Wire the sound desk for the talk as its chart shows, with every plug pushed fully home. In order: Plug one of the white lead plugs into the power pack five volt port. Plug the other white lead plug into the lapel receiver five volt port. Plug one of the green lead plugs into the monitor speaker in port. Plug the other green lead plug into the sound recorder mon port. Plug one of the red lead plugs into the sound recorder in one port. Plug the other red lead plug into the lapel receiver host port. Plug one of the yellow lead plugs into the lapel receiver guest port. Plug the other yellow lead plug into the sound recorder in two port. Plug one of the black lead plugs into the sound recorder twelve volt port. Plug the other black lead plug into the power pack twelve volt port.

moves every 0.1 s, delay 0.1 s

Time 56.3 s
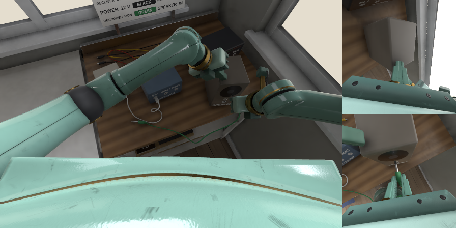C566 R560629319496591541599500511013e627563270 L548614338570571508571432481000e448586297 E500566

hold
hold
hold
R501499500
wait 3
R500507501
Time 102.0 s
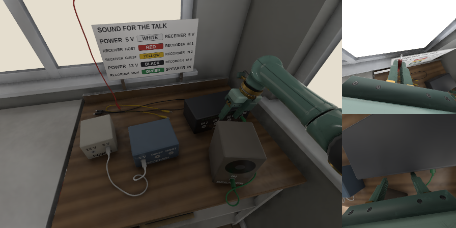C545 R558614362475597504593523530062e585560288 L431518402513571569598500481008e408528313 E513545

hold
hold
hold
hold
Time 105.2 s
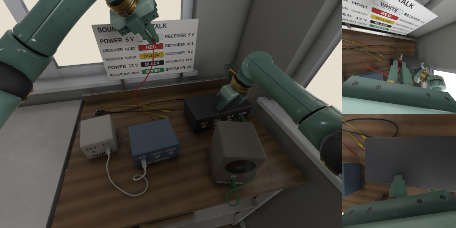C545 R550609369475595519582511556000e582560289 L490548378540579546590457495008e418543318 E513545

L525533491494499494500e509525500
L525532491494499494500
L526531490495499494500
L526530488495499494500
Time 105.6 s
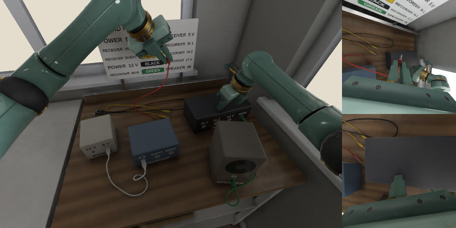C545 R550609369475595519583511556000e582560289 L502563373547579540586448501008e422554318 E513545

L527529486494499494500
L527528484494499494500
L528527482494499494500
L528526481494499494500
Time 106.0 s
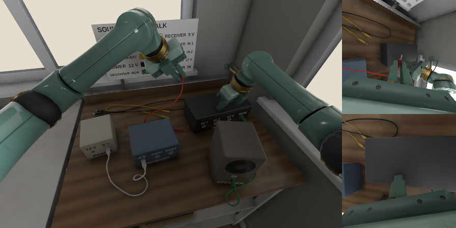C545 R550609369475595519583511556000e582560289 L513575367553578534581442508008e427563317 E513545

L528523480494499494500
L528522478494499495500
L528521478494499495500
L528522478494499494500
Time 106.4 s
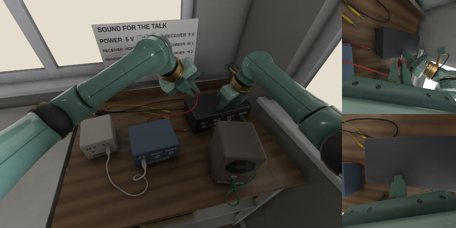C545 R550609369475595519583511556000e582560289 L524584359558577529577437514008e431568315 E513545

L528522479494499494500
L527525479494499495500
L525526482494499495500
L517524488
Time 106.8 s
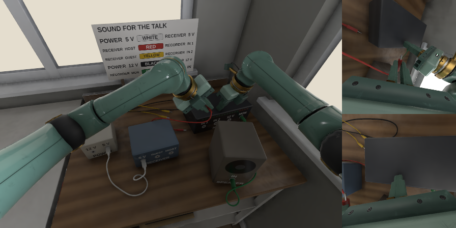C545 R550609369475595519583511556000e582560289 L535594350563574523571433521008e437575313 E513545

L510520495499500498500
L503512499
hold
L500499500500500500500
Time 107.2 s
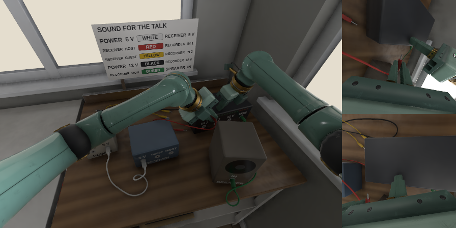C545 R550609369475595519583511556000e582560289 L539601349565573521569431522008e440581310 E513545

hold
L500500499
L500507499
L500515500
L500523500
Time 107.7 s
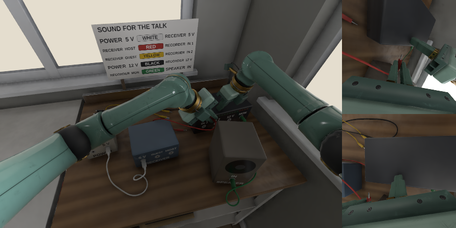C545 R550609369475595519583511556000e582560289 L539603349565573521569432522008e439581309 E513545

L500528499
R500501499 L499531499
R500503500 L499531500
R500504500 L499527500
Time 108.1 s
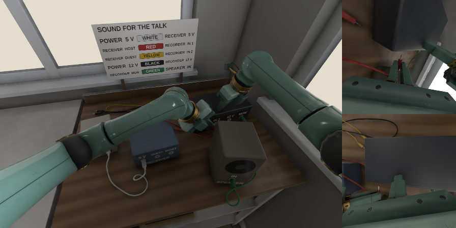C545 R550609369475595519583510556000e582560290 L539617349565573521569432522008e439588305 E513545

R500506500 L499522501
R500507500 L498516503
R500508500 L498511504499500500500
R500509500 L499505503
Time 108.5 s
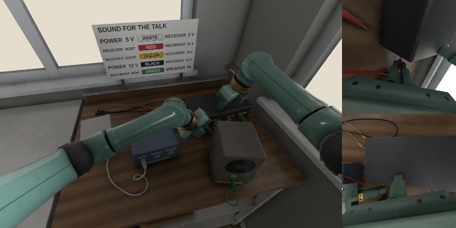C545 R550609370475595519582510556000e582560290 L538624349565573521569432522008e440590303 E513545

hold
hold
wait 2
L500501503
hold
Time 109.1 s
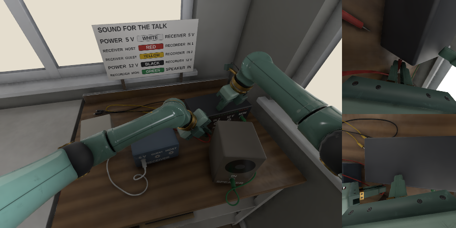C545 R550609370476595519583510556000e582561290 L538624350565573521569432523008e440590303 E513545

hold
hold
L500500502
L500501505
L499501507
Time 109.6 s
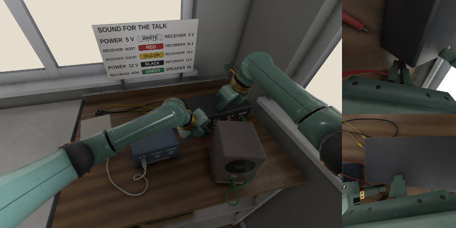C545 R550609370476595519583510556000e582561290 L538624351565573521569432523008e440590303 E513545

L498501508
L497500508
L497501509
L498502509
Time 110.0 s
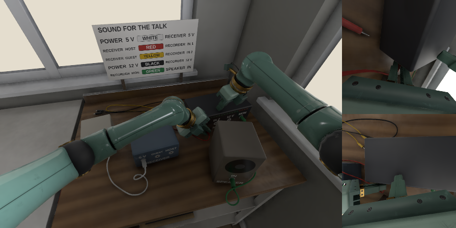C545 R550609370476595520583510556000e582561290 L537624353566573520569431523008e440589304 E513545

L498502506
L498502507
L498502508
L498502509
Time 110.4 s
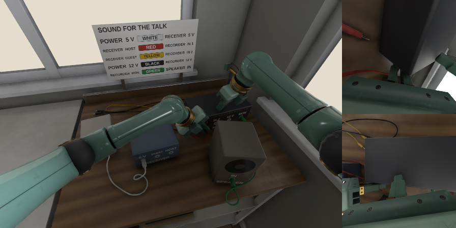C545 R550609370476595520583510556000e582561290 L537624354566573520569431523008e441589305 E513545

L497502510501499501500
hold
L498502508
L498502508
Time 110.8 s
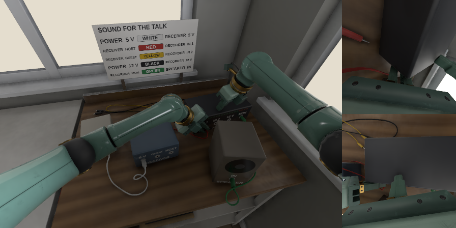C545 R550609370476595520583510556000e582561290 L537624355566573520569432523008e441588305 E513545

L497502509
L497502510
L497502511
hold
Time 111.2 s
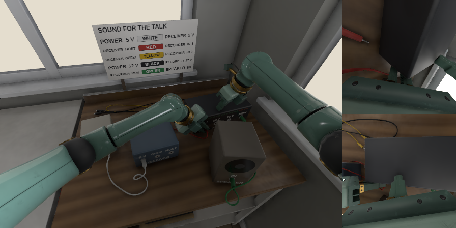C545 R550609370475595520582510556000e582561290 L536624355566573519569432523008e441588305 E513545

hold
L498502505
L498501501502498501518
L498501499
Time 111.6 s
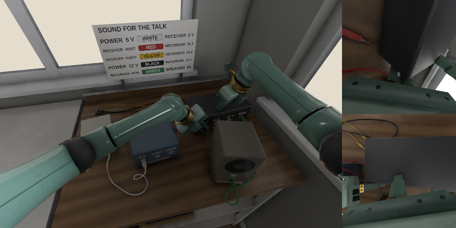C545 R550609370475595520582510556000e582561290 L536624355566573519569432523008e441588305 E513545

hold
hold
hold
hold
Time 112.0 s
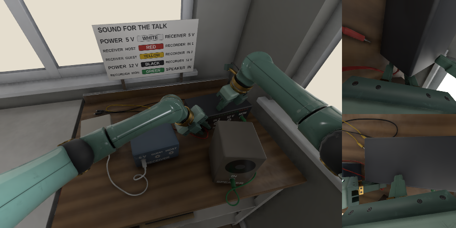C545 R550609370476595519583510556000e582561290 L536624355565573521570432523026e440589305 E513545

hold
hold
L500501501
L500502501
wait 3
R499498499 L498489498
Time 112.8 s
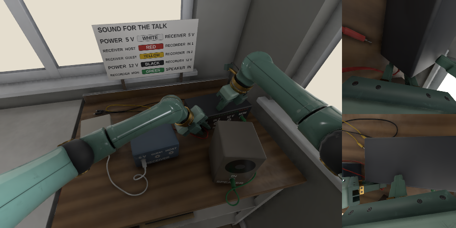C545 R550609370476595519583510556000e582561290 L536625355565573521570432523026e440589304 E513545

R497486499 L495478496
R490473500 L492469493502504502500
R484466499 L491467490505508505500
R481474499 L492474491509515510500
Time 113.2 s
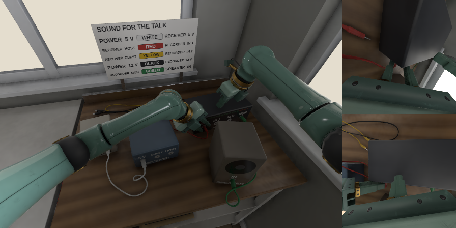C545 R547602369476595519583510555000e581556291 L533615352564574520572433519026e436585307 E513545

R483485500 L494483493512521514503
R490494501 L495487493514524516500
L495487491513526516500
R500499499 L495488489512526515500
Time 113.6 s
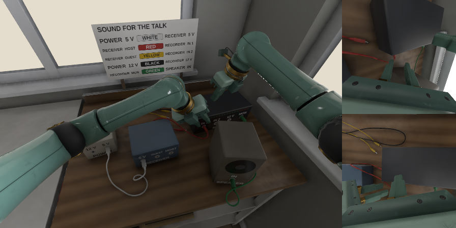C545 R541596370475595519583510555000e578554292 L531608349556581517583445490029e436578311 E513545

L495490489511526514500
L495491487510527514500
L495492486509528514503
L497495484508529514500
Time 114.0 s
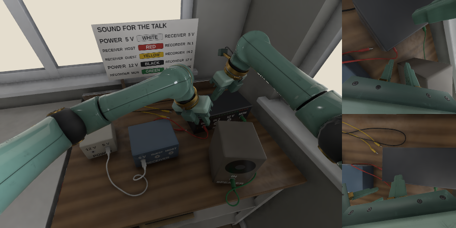C545 R541596370475595519583510555000e578554292 L529604345544589512580467450029e438571315 E513545

L498498483507528514500
L499501483506528513500
L499503483505529512500
L499505483504530512500
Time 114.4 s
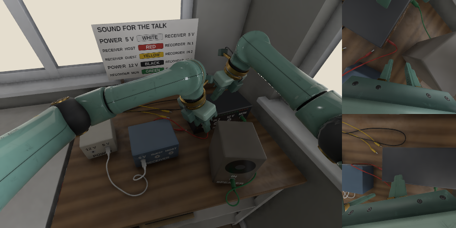C545 R541596370475595519583510555000e578554292 L528603338530595507557488418032e443565317 E513545

L499505484503530512500
L499505484502529511500
L499505485501525509500
L500506485500516506500
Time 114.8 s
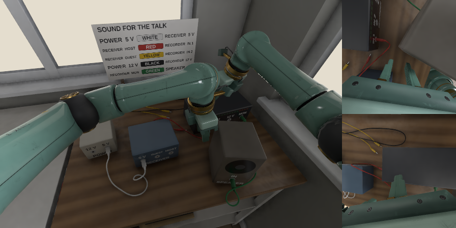C545 R541596370475595519583510555000e578554292 L527605331515599501513499401032e449562318 E513545

L501507485500508503500
L500505490500503501500
hold
hold
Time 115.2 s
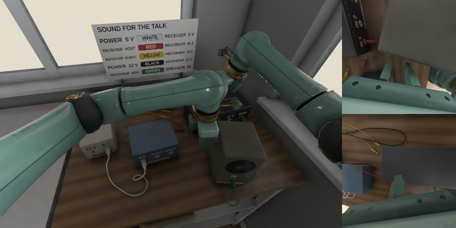C545 R541596370475595519583510555000e578554292 L527608326511599500501500400032e451563317 E513545

L500500500
hold
hold
L500499498
hold
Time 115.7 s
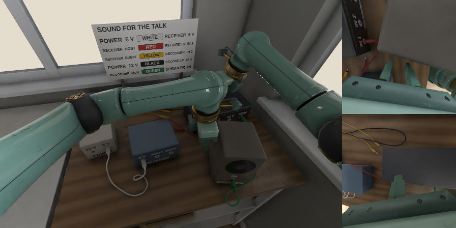C545 R541596370475595519583510555000e578554292 L527608326511599500501499400032e451563317 E513545

hold
hold
B501499503
L500499499 B504495510
B509490521
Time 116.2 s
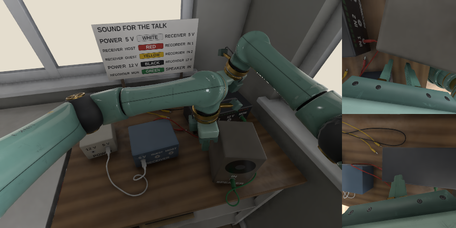C545 R542596370475595519583510555000e579554293 L527608326511599500501500400032e451563317 E513545

B513486531
L500500501 B516483537
B519481542
B519481544
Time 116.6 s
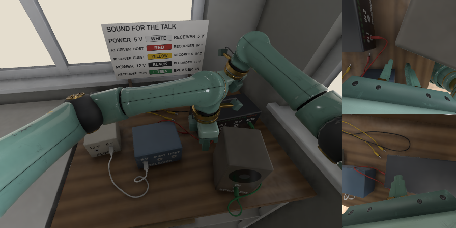C545 R542596370475595519583510555000e578554292 L527608326511599500501500400032e451563317 E513545

B518482541
B515484535
B511488527
B507493516
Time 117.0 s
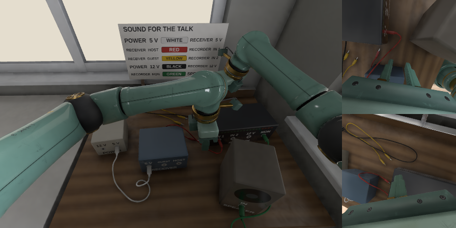C545 R541596370475595519583511555000e578554293 L527608326511599500501499400032e450563317 E513545

hold
hold
hold
hold
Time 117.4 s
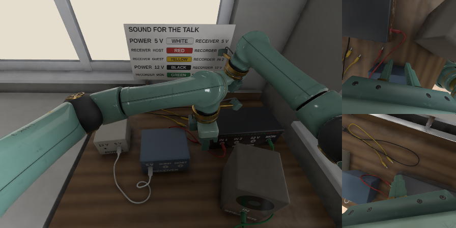C545 R541596370475595519583510555000e578554292 L527608326511599500501499400032e451563317 E513545

hold
hold
hold
R507495500 L499499509
R514490501 L498498520
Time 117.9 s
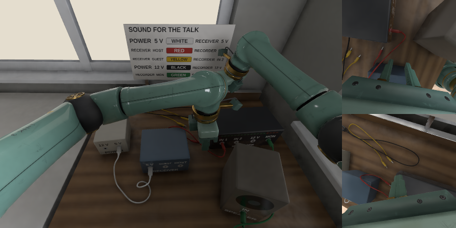C545 R542596370475595519583510555000e578554292 L527608326511599500501499400032e450563317 E513545

R520486502 L497498529500499500500
R521484502 L496498532
R518486502 L496498534501499500500
R513490501 L496499533
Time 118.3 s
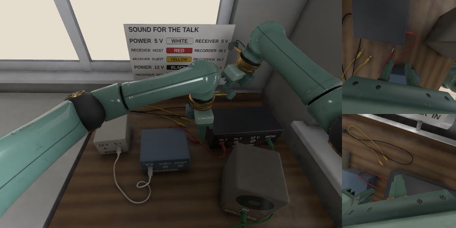C545 R550590371475595519583510555000e581551292 L526607339511599499502499400032e451562317 E513545

R507494500 L497509528
L498519521
L499528511
L500532503
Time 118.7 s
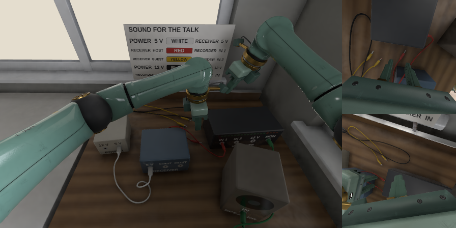C545 R553589371475595519583511555000e582550291 L525612350511599500503499400032e455563317 E513545

L500532496
L500530491
L500522487
L500512486
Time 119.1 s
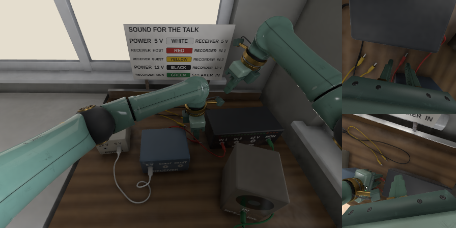C545 R553589371475595519583510555000e582550291 L525625348511599500502500400032e455570314 E513545

L500504491500499500500
hold
hold
L500500499
L500501499
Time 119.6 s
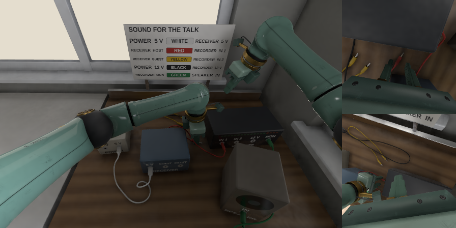C545 R552589371475595519583510555000e582550292 L525628345511599500503500400032e454572313 E513545

L499503498500500500497
L499505498
L500505498
L500505498
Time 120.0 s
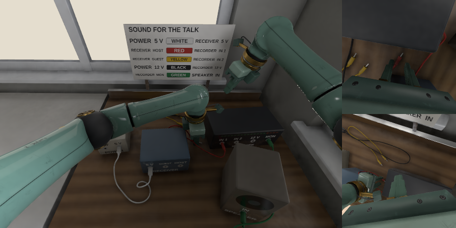C545 R552589371475595519583510555000e582550292 L525629344511599500503500400029e454573313 E513545

L500505499
L500505499
L500504499
L499504500
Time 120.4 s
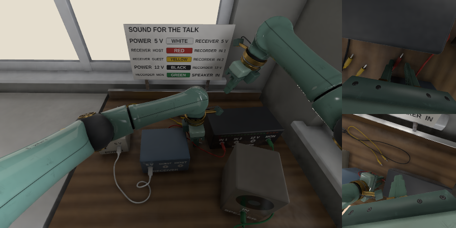C545 R552589371475595519583510555000e582550292 L525631344511599500503500400029e454574312 E513545

L499505500
L500505500
L500504499
L500499500
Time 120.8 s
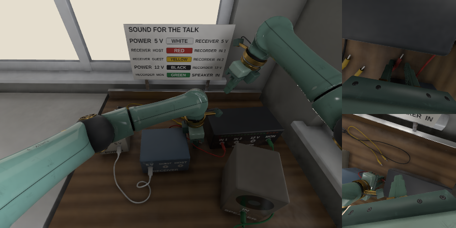C545 R553589371475595519583510555000e582550292 L525633344511599500503500400030e454575312 E513545

hold
hold
hold
hold
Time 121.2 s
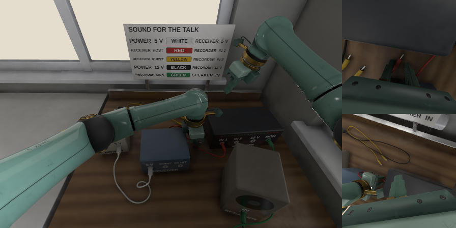C545 R552589371475595519583511555000e582550291 L525633344511599500503500400029e454575312 E513545

L500500499
hold
L500499499
L500499499500501500471
hold
L500499500500500500500
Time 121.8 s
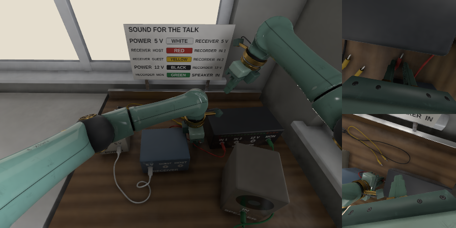C545 R552589371475595519583510555000e582550292 L525633344511599500503500400009e454575312 E513545

hold
hold
hold
L502487500
L504475501500499500500
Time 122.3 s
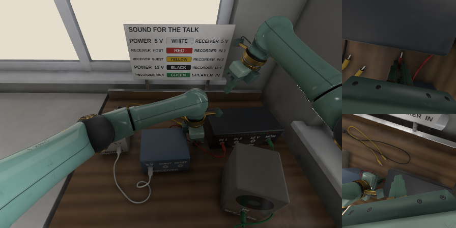C545 R552589371475595519583510555000e582550292 L525633344511599500503500400009e454575312 E513545

L504466502501494500500
L505461502501488500500
L505458502501483500500
L506458500501482499500
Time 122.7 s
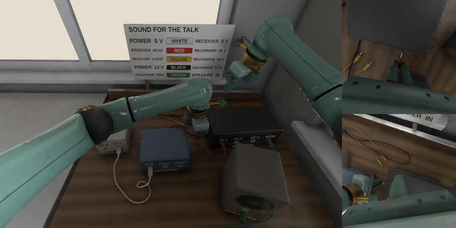C545 R552589371475595519583510555000e582550292 L526620345511599502512501401009e455568315 E513545

L506460498502482499500
L505460497502481499500
L505458495502481499500
L504458494501481498500
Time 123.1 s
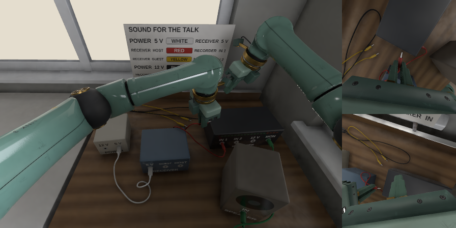C545 R552589371475595519583511555000e582550291 L529603345511599508538503408009e455558318 E513545

L504460491501482498500
L503460490501482498500
L502460488502482497500
L502460487502481497500
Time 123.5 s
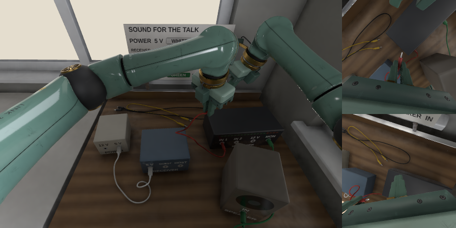C545 R552589371475595519583511555000e582550292 L531586342510599513561504421009e456546320 E513545

L501461485501481497500
L501462484501482497500
L500463484501482496500
L499465484501484496500e499471496
